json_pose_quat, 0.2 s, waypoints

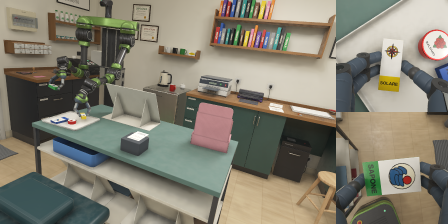R 518 -228 1012, 40 -31 -86, -28 -94 21, 75, tips 0 -45 145, 12 46 147, -12 46 146. L 770 175 906, 33 29 -90, 66 -75 0, 25, tips 0 20 145, 12 -22 146, -12 -22 146. Base. Camera 2095 959 1439, -95 -13 -29, -17 98 12
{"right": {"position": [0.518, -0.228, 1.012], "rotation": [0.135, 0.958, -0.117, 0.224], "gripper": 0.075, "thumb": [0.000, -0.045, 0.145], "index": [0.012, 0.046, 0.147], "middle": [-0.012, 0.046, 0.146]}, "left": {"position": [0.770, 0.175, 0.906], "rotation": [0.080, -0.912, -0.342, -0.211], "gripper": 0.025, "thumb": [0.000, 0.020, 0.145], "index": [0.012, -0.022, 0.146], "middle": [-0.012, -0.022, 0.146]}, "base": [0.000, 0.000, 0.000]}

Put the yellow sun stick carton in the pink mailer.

{"right": {"position": [0.511, -0.158, 1.020], "rotation": [0.097, 0.970, -0.084, 0.209], "gripper": 0.060, "thumb": [0.000, -0.029, 0.143], "index": [0.012, 0.032, 0.146], "middle": [-0.012, 0.031, 0.145]}, "left": {"position": [0.751, 0.179, 0.965], "rotation": [0.083, -0.915, -0.333, -0.212], "gripper": 0.010, "thumb": [0.000, 0.011, 0.142], "index": [0.012, -0.013, 0.143], "middle": [-0.012, -0.013, 0.143]}}
